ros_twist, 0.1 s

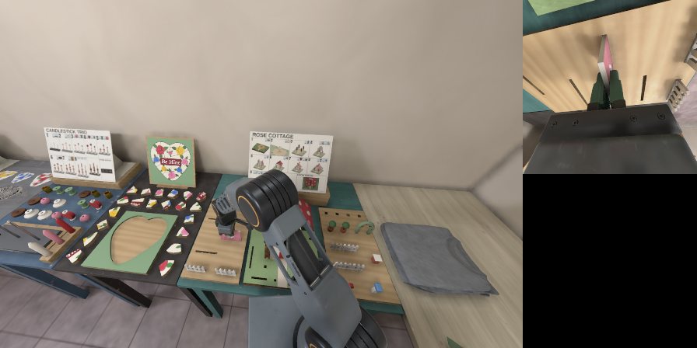R 437 286 67, 0 0 -100, -99 15 0, 6. Base. Camera 24 163 766, 75 -3 -66, -4 -100 0

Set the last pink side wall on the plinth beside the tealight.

twist: {linear: {x: 0.000, y: 0.001, z: 0.038}, angular: {x: 0.00, y: 0.00, z: 0.00}}
gripper: {position: 0.000}
cmd_vel: {linear: {x: 0.000, y: 0.000}, angular: {z: 0.00}}
